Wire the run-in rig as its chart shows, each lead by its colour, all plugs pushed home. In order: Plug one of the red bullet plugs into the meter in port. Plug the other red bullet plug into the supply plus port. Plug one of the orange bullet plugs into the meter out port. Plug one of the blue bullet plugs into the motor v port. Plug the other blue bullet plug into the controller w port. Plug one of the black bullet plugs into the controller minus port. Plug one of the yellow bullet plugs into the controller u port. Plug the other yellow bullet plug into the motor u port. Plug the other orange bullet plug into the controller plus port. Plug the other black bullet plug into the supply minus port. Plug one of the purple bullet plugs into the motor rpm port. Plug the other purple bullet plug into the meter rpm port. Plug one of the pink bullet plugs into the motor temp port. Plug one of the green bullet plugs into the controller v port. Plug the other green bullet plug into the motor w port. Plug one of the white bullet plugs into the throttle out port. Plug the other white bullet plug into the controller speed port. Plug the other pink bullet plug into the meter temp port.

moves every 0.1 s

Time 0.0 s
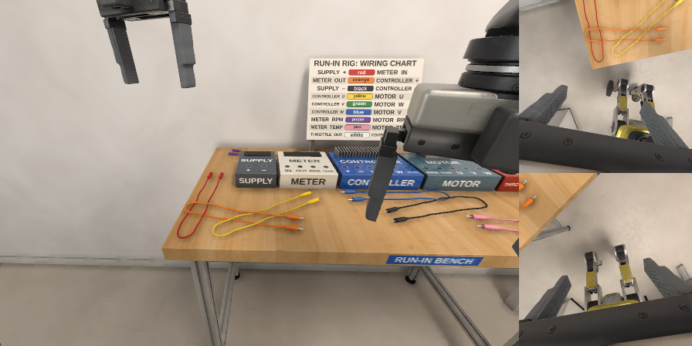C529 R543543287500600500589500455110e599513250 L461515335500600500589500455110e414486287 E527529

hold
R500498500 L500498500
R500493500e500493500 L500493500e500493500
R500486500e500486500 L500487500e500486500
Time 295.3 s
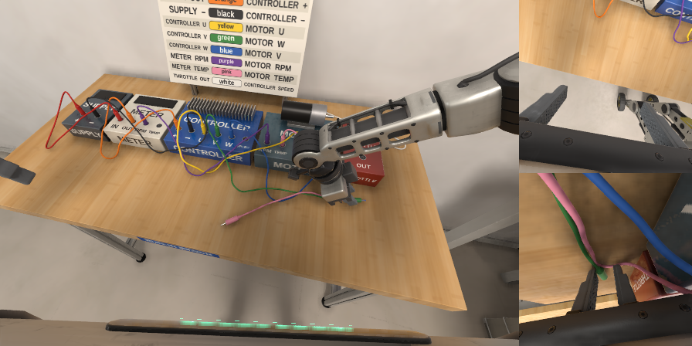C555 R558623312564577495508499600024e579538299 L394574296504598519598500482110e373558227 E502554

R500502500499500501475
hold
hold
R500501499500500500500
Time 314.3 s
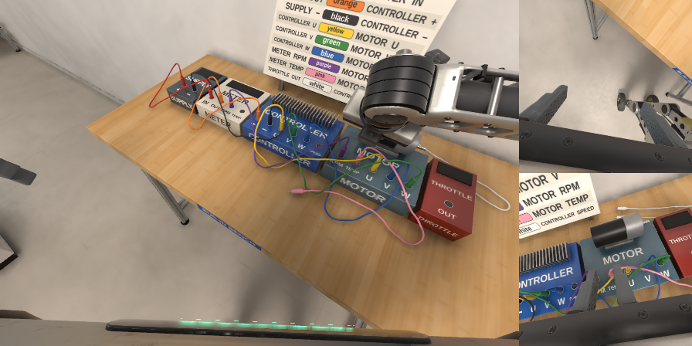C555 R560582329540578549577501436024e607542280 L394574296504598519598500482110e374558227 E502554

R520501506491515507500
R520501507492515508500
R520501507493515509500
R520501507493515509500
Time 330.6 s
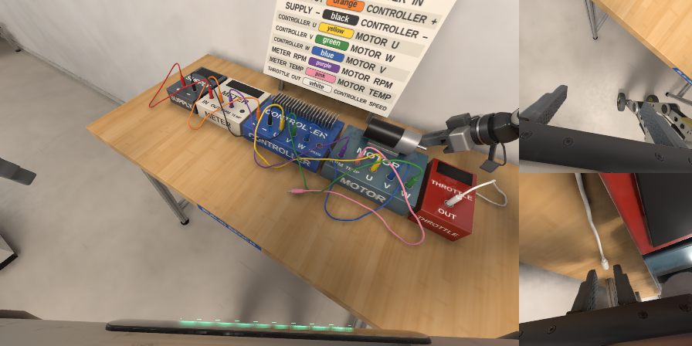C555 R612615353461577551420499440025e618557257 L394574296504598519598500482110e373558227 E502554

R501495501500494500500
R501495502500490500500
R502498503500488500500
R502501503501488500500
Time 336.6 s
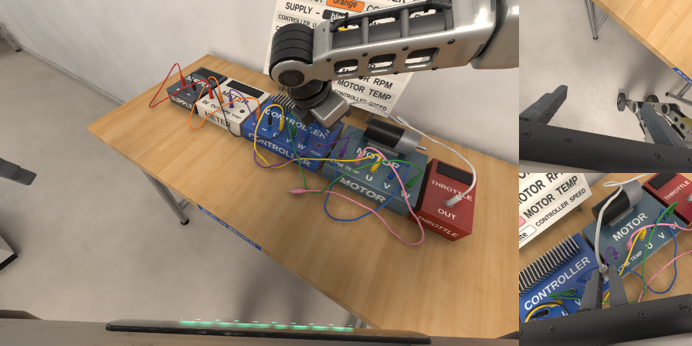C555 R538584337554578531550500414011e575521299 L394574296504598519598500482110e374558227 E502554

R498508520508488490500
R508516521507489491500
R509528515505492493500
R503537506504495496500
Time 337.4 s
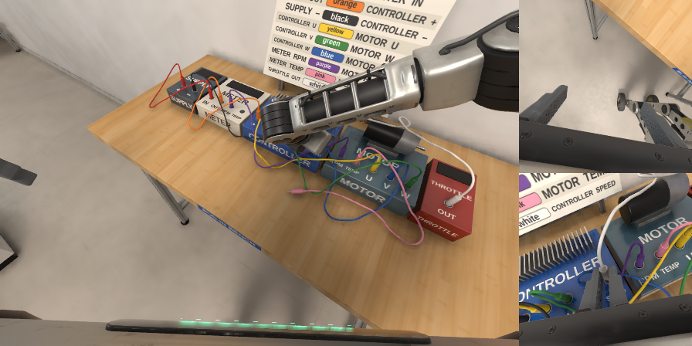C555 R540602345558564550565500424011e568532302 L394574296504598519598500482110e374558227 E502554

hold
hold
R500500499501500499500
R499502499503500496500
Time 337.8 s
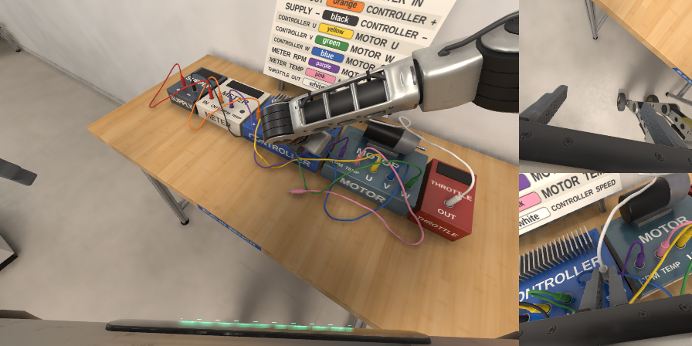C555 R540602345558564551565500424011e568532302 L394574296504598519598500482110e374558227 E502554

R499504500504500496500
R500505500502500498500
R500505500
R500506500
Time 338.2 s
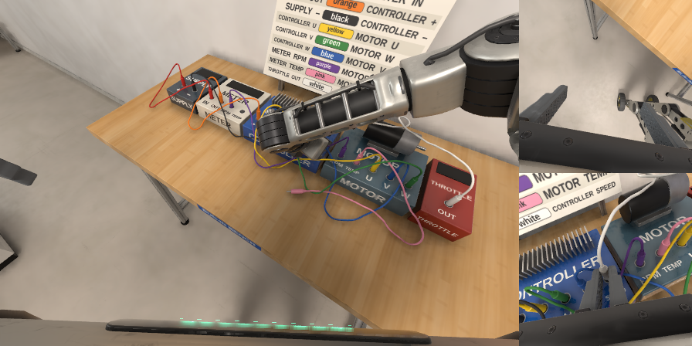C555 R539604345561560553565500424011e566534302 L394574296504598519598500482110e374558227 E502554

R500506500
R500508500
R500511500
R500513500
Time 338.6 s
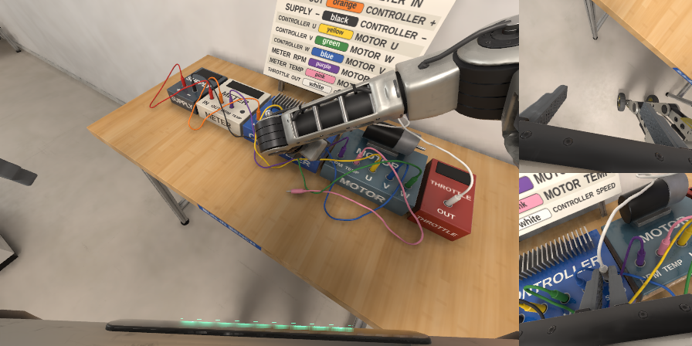C555 R539604346562558553565500424011e565535303 L394574296504598520598500482110e374558227 E502554

R500501501499500500500
R500501501498499501500
hold
hold
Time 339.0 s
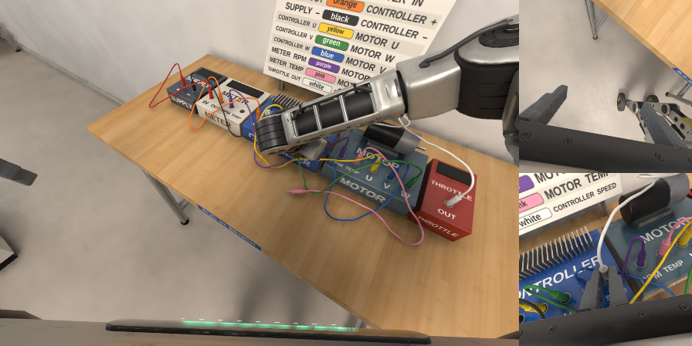C555 R539604345562558553566500424011e565535302 L394574296504598519598500482110e374558227 E502554

R501502500500500501500
hold
hold
R501500500499500501500
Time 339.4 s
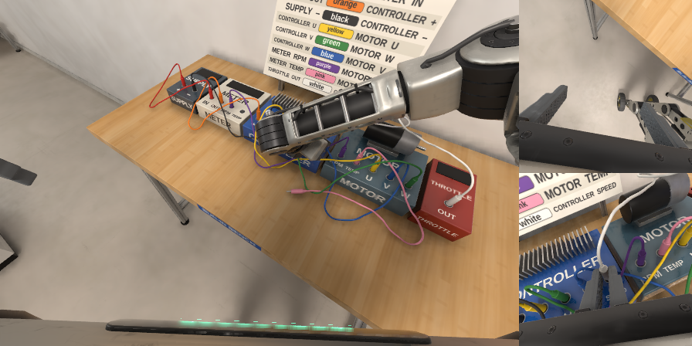C555 R539604345561558553566501424011e566535302 L394574296504598519598500482110e374558227 E502554

R501498500
R502497500
R502498501
R501501501
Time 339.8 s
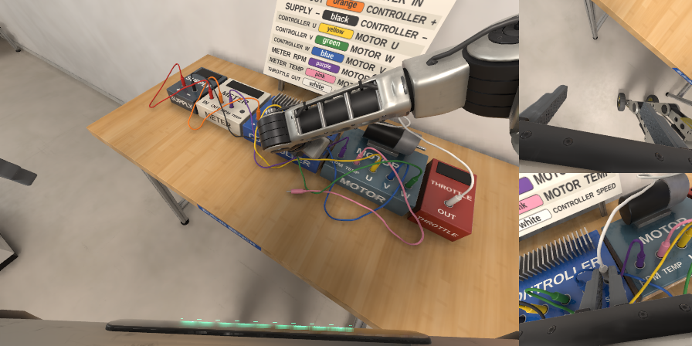C555 R540603345561559553566500425011e567534302 L394574296504598519598500482110e374558227 E502554

hold
R500504500
R500505500
R500506500
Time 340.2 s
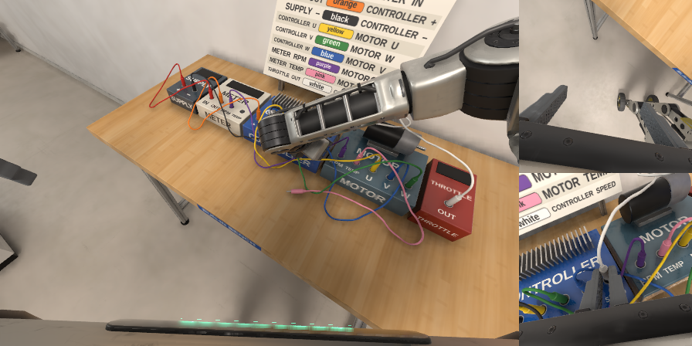C555 R540605346561559553566500424011e567535302 L394574296504598519598500482110e374558227 E502554

R500507500499500500500
R500507499
R500508499
R500508499
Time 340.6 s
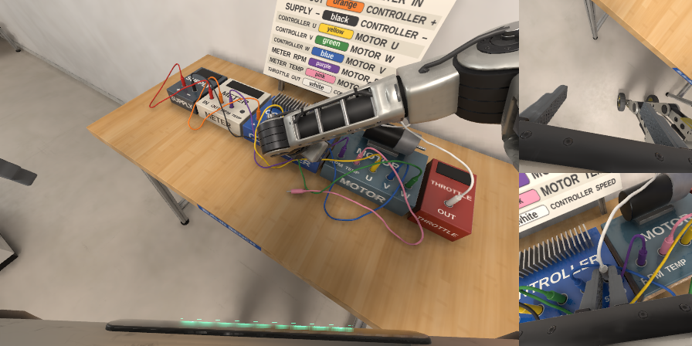C555 R540606346561559553566500424011e566536302 L394574296504598519598500482110e374558227 E502554

R500510499
R500511499
R500511499
R500512499
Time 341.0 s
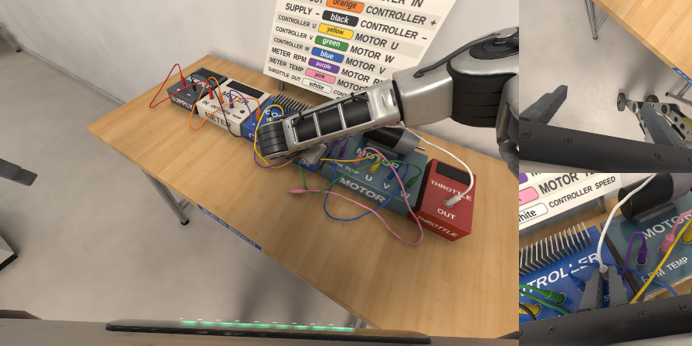C555 R540608346562558554565500424011e565538303 L394574296504598519598500482110e374558227 E502554

R500514499
R500501501499500500500
R500501500498500502500
hold
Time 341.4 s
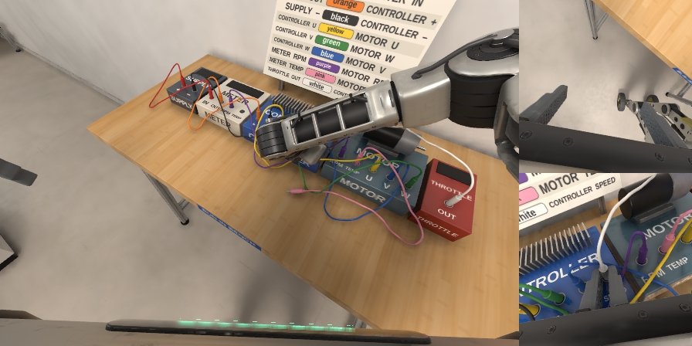C555 R540608346562557553565500424011e565538302 L394575296504598519598500482110e374558227 E502554

hold
hold
hold
R499501499499500501514
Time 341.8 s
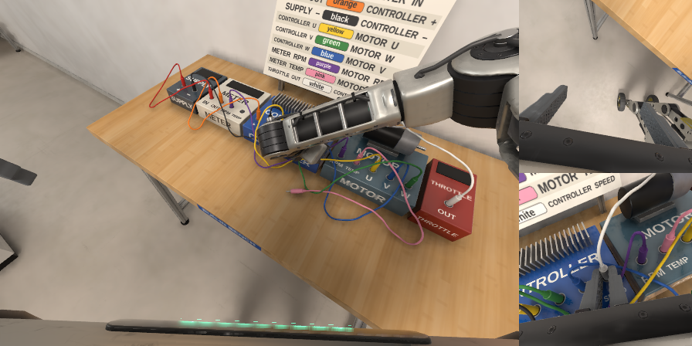C555 R540608346561558553565500424015e566538302 L394574296504598519598500482110e374558227 E502554

hold
hold
R497495497
R493489494
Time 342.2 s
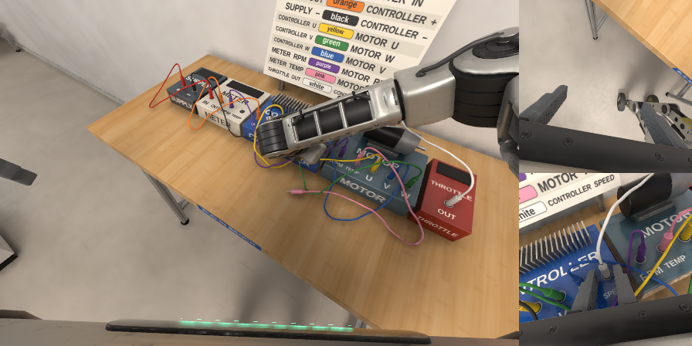C555 R539607345561559553565500424025e566537302 L394574296504598519598500482110e374558227 E502554

R488482490499500501500
R485476486498500502500
R485470484496500504500e503482501
R486467484494500507500e508478499 Le500499500
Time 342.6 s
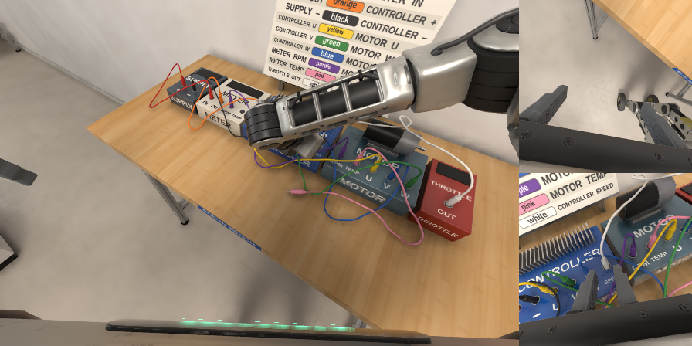C555 R533596339558564550565500424025e566532302 L394575296504598519598500482110e374558227 E502554

R488468486492500509500e512476497
R491472487491500509500e511473496
R493478490493500508500e508476496
R495485493495500505500
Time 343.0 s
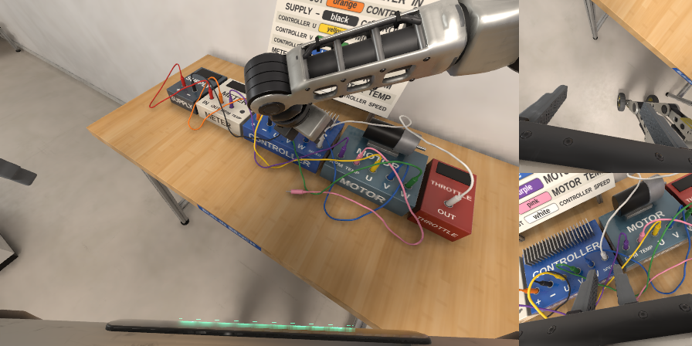C555 R529585334549576543566501425025e570522301 L394574296504598519598500482110e373558227 E502554

R498493497497500503500
R499497500
hold
R500500500
hold
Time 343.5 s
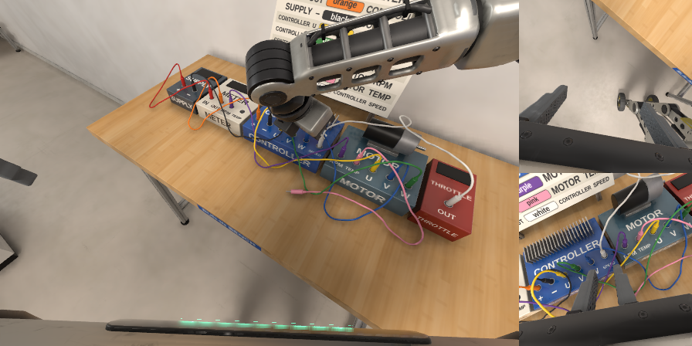C555 R529583333547578542566500425025e571520300 L394575296504598519598500482110e374558227 E502554

B500500507
B500500522
R499500500 B500500540
R498500500 L499500499 B500500554
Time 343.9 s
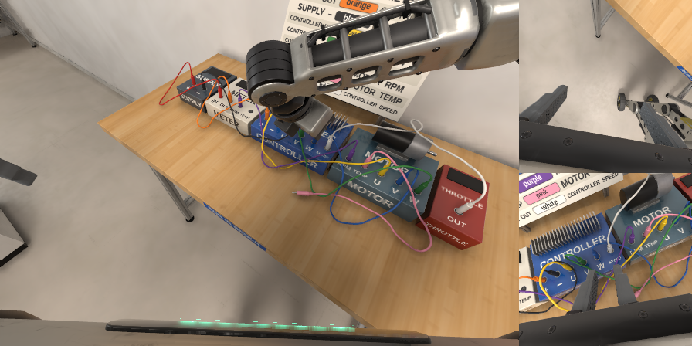C555 R529584333547578542566500425025e571520300 L394574296504598519598500482110e373558227 E502554

L499500499 B500500562
R499500500 L499500499 B500500564
B500500559
B500500549
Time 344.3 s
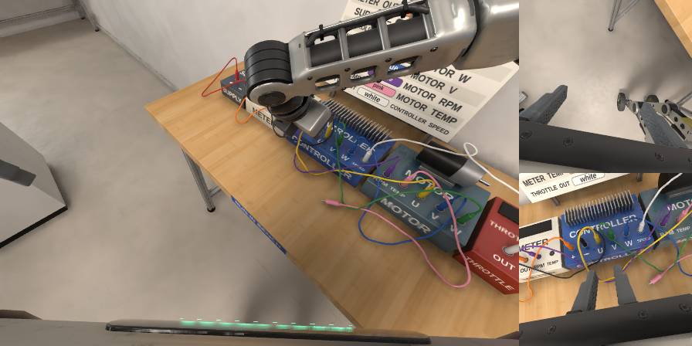C555 R528584333547578542566500425025e569521302 L394574296504598519598500482110e374558224 E502554

B500500533
R501500500 L501500501 B500500515
R502500500 L502500501
hold
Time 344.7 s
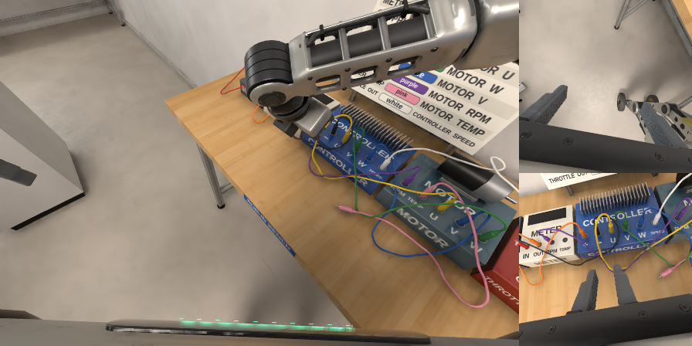C555 R528584333547578541566500425025e571520300 L394575296504598519598500482110e374558227 E502554

hold
hold
E499500
E484500
E456500
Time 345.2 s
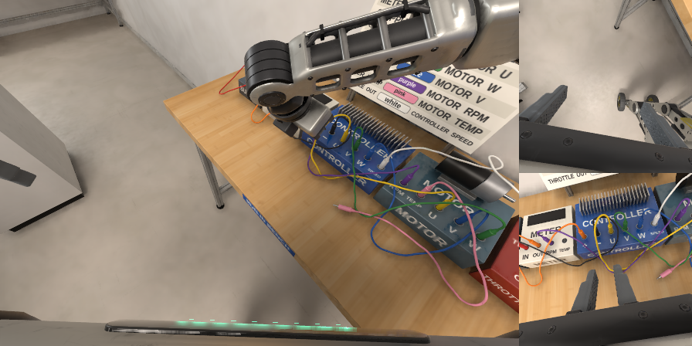C555 R527584334547578542567500426025e570520301 L393574295504598519599500483110e374558225 E501554

E421500
E394500
E382500
E390500
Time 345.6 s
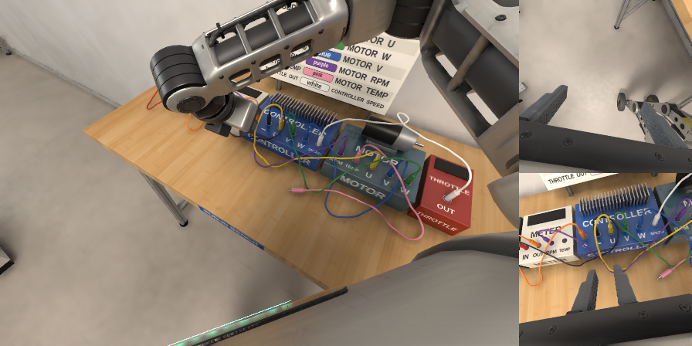C555 R485584337527578557590500456025e537520323 L376574250496598519598500521110e384558178 E479554

E416500
hold
hold
hold
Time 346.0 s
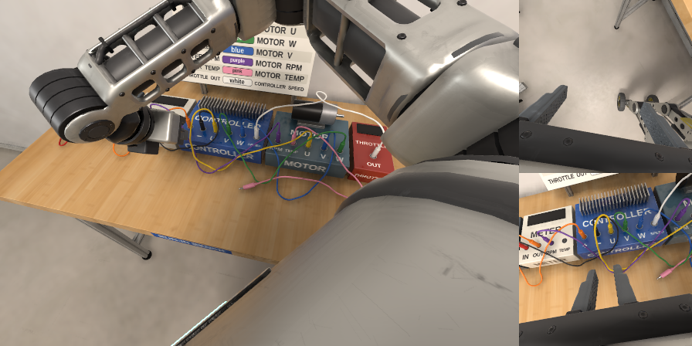C555 R456584329511578562598500483025e510520330 L374574216491598518588500547110e402558149 E463554

hold
hold
hold
hold
R504502500497502500500
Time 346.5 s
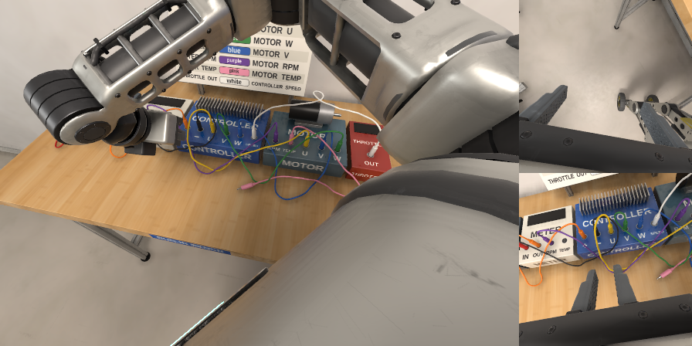C555 R455584328510578562599500484025e508520330 L375574214491598517587500549110e403558147 E462554

R509504499494504501500
R514507499491507502500
R517509498488509503500
R520510498486510504500
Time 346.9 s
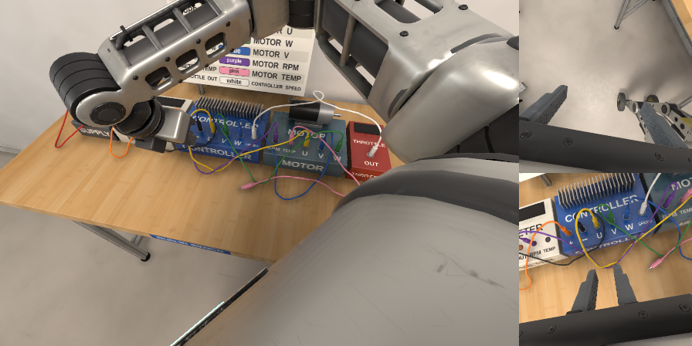C555 R461587327513587548596500473025e515523333 L375574214491598517587500549110e403558147 E462554

R521510498486511504500
R520511498486511505500
R520510498486510505500
R520510498486511506500
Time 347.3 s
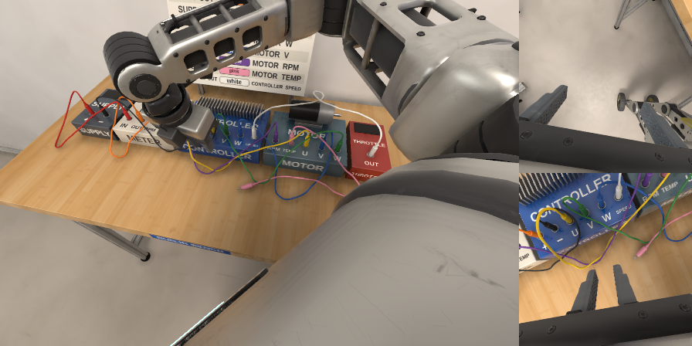C555 R469591327513595530592500460025e528527337 L375574214491598517587500548110e403558147 E462554

R519510498486511507500
R519509498486511507500
R519509498487510507500
R518509498488510508500
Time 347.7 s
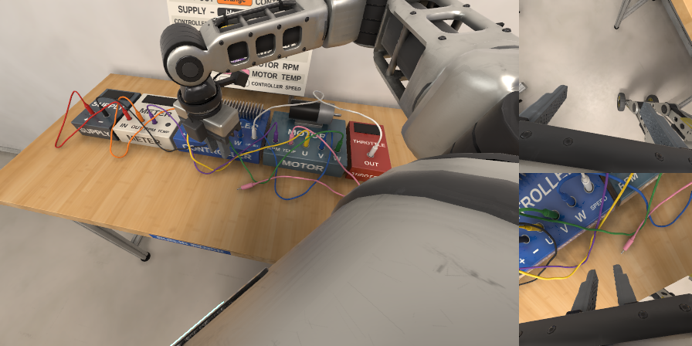C555 R478595326504600506583500444025e543532339 L375574214491598517587500549110e403558147 E462554

R518509498488511509500
R518508499488511509500e541504494
R518508499488511509500
R517508499489511510500
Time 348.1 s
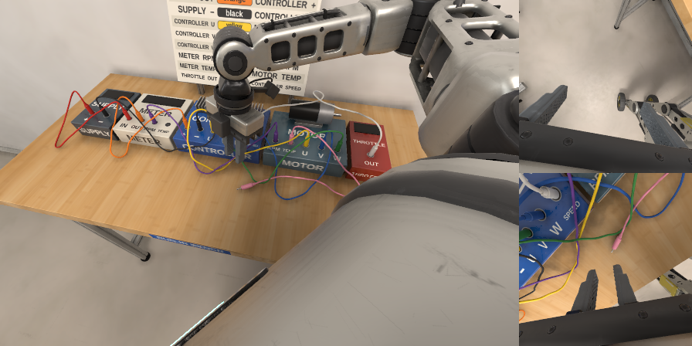C555 R486599325490599489572500431025e560534336 L375574214491598517587500549110e403558147 E462554

R517509499489510511500
R516510499490510511500
R514511500490510511500
R513512500491510511500
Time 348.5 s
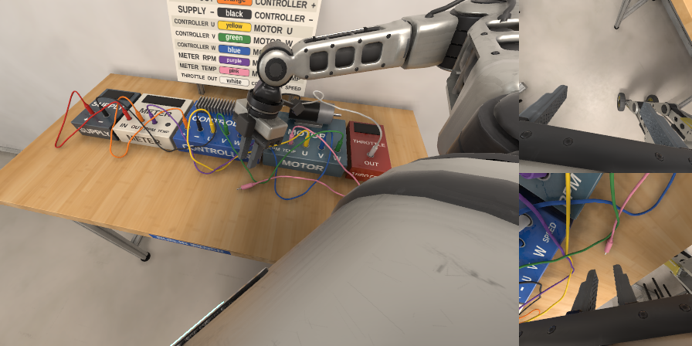C555 R492603325471593478561500421025e576537329 L375574214491598517587500549110e403558147 E462554

R512514500492510511500
R510515500492509511500
R509516500493509511500
R508517500494509511500
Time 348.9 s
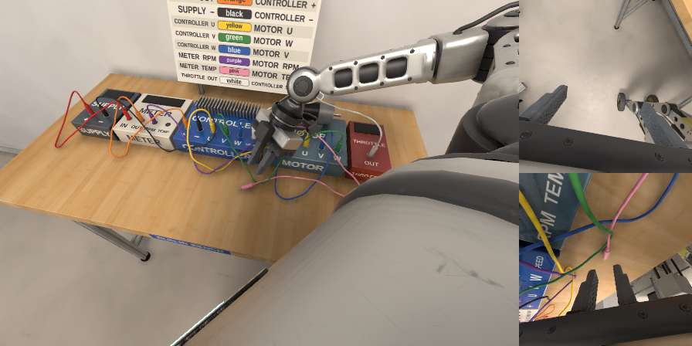C555 R496609325455585473551500414025e587538323 L375574214491598517587500549110e403558147 E462554

R507517501494508510500
R505514501495507508500
R503510501497505506500
R502505500
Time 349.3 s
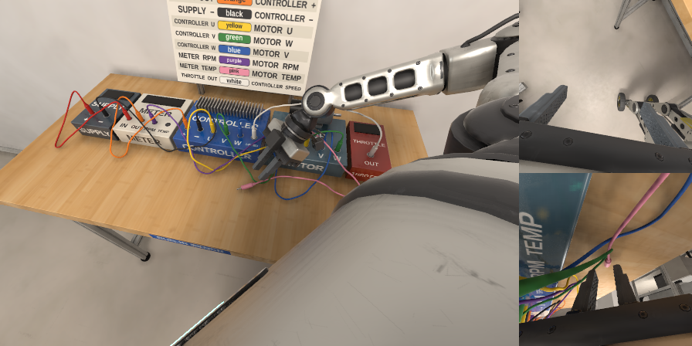C555 R498615325442577473542500409025e590539319 L375574214491598517587500549110e403558147 E462554

R501502500500501501500
hold
hold
R499501498501503495500
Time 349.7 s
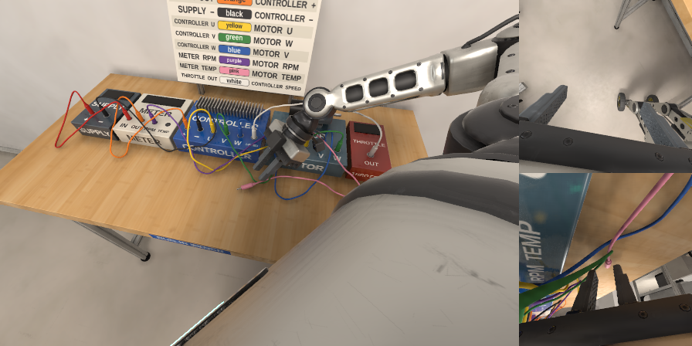C555 R498615325442577474540500409025e591539319 L375574214491598517587500549110e403558147 E462554

R497503496503507492500
R495503495504508491500
R494503495503508491500
R494503495502507492500
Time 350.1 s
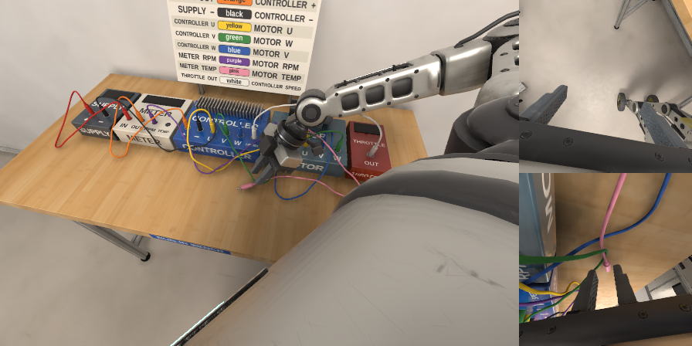C555 R496617323450585484530499405025e589539321 L375574214491598517587500549110e403558147 E462554

R494503496502506493500
R493503496502505494500
R492503497502504495500
R492502497501503497500
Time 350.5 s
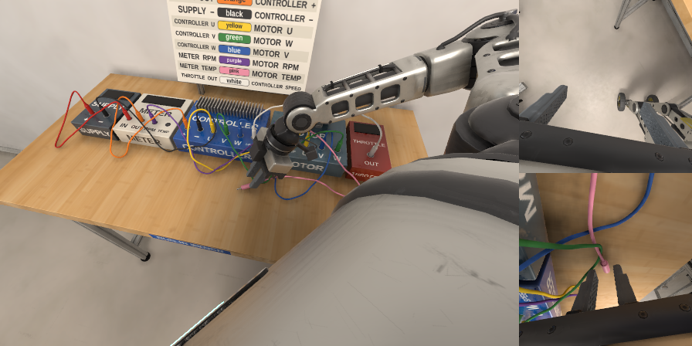C555 R493618321456589490523500403025e584541324 L375574214491598517587500549110e403558147 E462554

R492503497
R493507498
R495511499
R498510499
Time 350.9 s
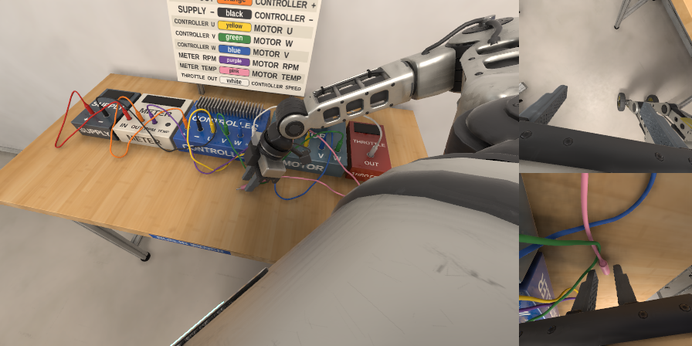C555 R491621321457590490523500403025e581543326 L375574214491598517587500549110e403558147 E462554

R500507499
R500503500
hold
hold
